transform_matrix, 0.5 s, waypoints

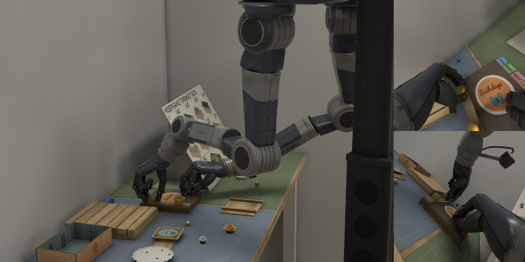R 460 40 26, 40 52 -75, 47 59 66, 0, tips 15 49 121, 25 52 126, 7 54 126, -10 41 61, -22 40 56. L 503 149 40, 0 1 -100, -93 -37 0, 21, tips 16 -29 125, 24 -63 126, 6 -67 126, -10 -40 65, -21 -39 59. Base. Camera -708 1488 678, 60 -77 -24, -79 -61 -2
right matrix: -0.786 0.469 0.403 0.460 0.618 0.588 0.521 0.040 0.008 0.659 -0.752 0.026; gripper: 0.000; thumb: 0.015 0.049 0.121; index: 0.025 0.052 0.126; middle: 0.007 0.054 0.126; ring: -0.010 0.041 0.061; little: -0.022 0.040 0.056
left matrix: 0.366 -0.930 -0.003 0.503 -0.930 -0.367 0.006 0.149 -0.006 0.000 -1.000 0.040; gripper: 0.021; thumb: 0.016 -0.029 0.125; index: 0.024 -0.063 0.126; middle: 0.006 -0.067 0.126; ring: -0.010 -0.040 0.065; little: -0.021 -0.039 0.059
base: 0.000 0.000 0.000

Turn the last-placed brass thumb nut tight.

right matrix: -0.784 0.477 0.397 0.460 0.620 0.599 0.507 0.037 0.004 0.643 -0.765 0.017; thumb: 0.016 0.047 0.122; index: 0.023 0.045 0.124; middle: 0.006 0.046 0.123; little: -0.021 0.040 0.056
left matrix: -0.290 -0.957 -0.005 0.504 -0.957 0.290 0.001 0.149 0.001 0.005 -1.000 0.040; gripper: 0.000; thumb: 0.019 -0.064 0.109; index: 0.021 -0.045 0.119; middle: 0.005 -0.049 0.119; ring: -0.010 -0.040 0.063; little: -0.020 -0.039 0.056
